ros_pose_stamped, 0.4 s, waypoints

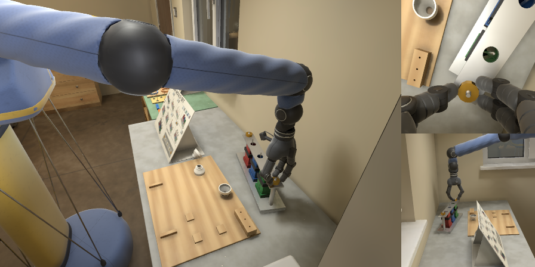R 890 -551 898, -1 0 -100, 97 25 -1, 26, tips 0 -26 176, 15 20 177, -15 25 178. Base. Camera 462 -1011 1471, 27 79 -54, 94 -34 -4
pose: {position: {x: 0.8902, y: -0.5509, z: 0.8977}, orientation: {x: -0.613, y: -0.790, z: 0.003, w: 0.003}}
gripper: {position: 0.0261}
thumb: {thumb_x: 0.0000, thumb_y: -0.0263, thumb_z: 0.1761}
index: {index_x: 0.0152, index_y: 0.0200, index_z: 0.1769}
middle: {middle_x: -0.0152, middle_y: 0.0246, middle_z: 0.1781}
base: {forward: 0.0000, left: 0.0000, turn_left: 0.000}

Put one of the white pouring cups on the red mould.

pose: {position: {x: 0.8632, y: -0.5274, z: 0.9340}, orientation: {x: -0.613, y: -0.790, z: 0.003, w: 0.003}}
gripper: {position: 0.0554}
thumb: {thumb_x: 0.0000, thumb_y: -0.0394, thumb_z: 0.1761}
index: {index_x: 0.0152, index_y: 0.0376, index_z: 0.1780}
middle: {middle_x: -0.0152, middle_y: 0.0381, middle_z: 0.1781}
base: {forward: 0.0000, left: 0.0003, turn_left: 0.000}
